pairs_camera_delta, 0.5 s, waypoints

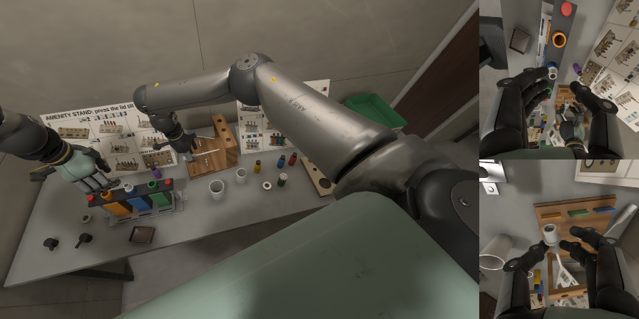R -197 -23 767, 11 41 90, -36 -83 43, 15, tips 0 -25 147, 23 25 146, 0 7 146, -23 25 147. L -394 51 562, 7 42 90, -41 -81 41, 34, tips 0 27 145, 23 -25 147, 0 -25 147, -23 -25 146. Base. Head -26 55. Camera 743, 0 -57 -82

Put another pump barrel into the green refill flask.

R: position x=-11 y=+15 z=-50 rotation rx=+7.5 ry=-26.5 rz=+4.7 grip=-15 thumb thumb_x=+0 thumb_y=+3 thumb_z=+0 index index_x=+0 index_y=+0 index_z=+0 middle middle_x=+0 middle_y=-6 middle_z=-3 ring ring_x=+0 ring_y=+0 ring_z=+0 | L: position x=+65 y=+1 z=-2 rotation rx=+17.4 ry=+2.5 rz=-24.1 thumb thumb_x=+0 thumb_y=+0 thumb_z=+0 index index_x=+0 index_y=+0 index_z=+0 middle middle_x=+0 middle_y=+0 middle_z=+0 ring ring_x=+0 ring_y=+0 ring_z=+0 | base forward=+0 left=+0 turn_left=+0.0
